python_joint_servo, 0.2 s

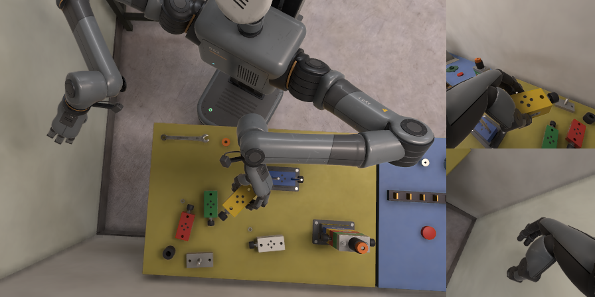R joints 99 100 -81 134 69 -85 46, 521 -323 272, 0 -46 -89, 100 2 -1, 60, tips 17 9 124, 27 85 125, 6 85 125, -16 85 121. L joints 130 92 -98 133 -101 97 -34, 460 209 281, 54 -15 -83, -27 -96 0, 42, tips 17 -18 123, 26 -77 125, 6 -77 124, -14 -43 56. Torso joints 546. Base. Camera 437 133 1126, -8 -5 -100, -49 87 0
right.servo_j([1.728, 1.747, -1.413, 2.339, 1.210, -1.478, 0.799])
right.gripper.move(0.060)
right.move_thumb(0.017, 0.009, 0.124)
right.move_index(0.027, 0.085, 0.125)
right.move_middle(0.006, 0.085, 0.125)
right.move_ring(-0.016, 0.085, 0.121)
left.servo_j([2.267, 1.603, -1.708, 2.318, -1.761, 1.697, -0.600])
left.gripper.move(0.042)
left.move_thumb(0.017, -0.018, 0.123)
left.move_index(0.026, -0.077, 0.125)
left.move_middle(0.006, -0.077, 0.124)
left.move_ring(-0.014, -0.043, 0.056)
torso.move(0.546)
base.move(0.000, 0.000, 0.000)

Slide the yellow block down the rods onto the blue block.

right.servo_j([1.728, 1.749, -1.412, 2.340, 1.210, -1.478, 0.799])
left.servo_j([2.272, 1.605, -1.703, 2.322, -1.758, 1.701, -0.598])
left.gripper.move(0.028)
left.move_thumb(0.022, -0.057, 0.110)
left.move_index(0.024, -0.056, 0.120)
left.move_middle(0.006, -0.057, 0.118)
base.move(-0.020, -0.001, 0.103)
